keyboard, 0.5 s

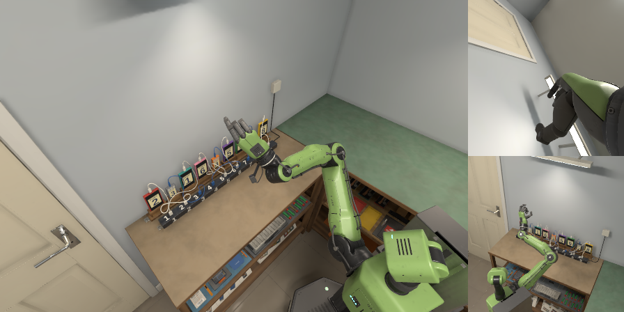R -23 471 604, -54 -29 79, -33 -79 -52, 42, tips 15 8 117, 15 85 118, 6 44 74, -10 40 66. Base. Camera 1041, -2 72 70, 100 3 0

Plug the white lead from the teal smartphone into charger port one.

> d59 r98 w8 i6 j6 x1
